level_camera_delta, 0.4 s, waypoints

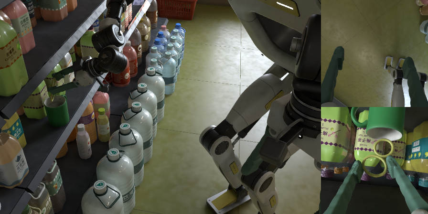R -365 668 1007, -87 47 15, -3 26 -96, 51. L 197 423 333, 0 100 0, -56 0 83, 124. Camera 835, 1 61 79, 100 -1 0

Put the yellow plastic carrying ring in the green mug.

R492529494500498490496 L500500500
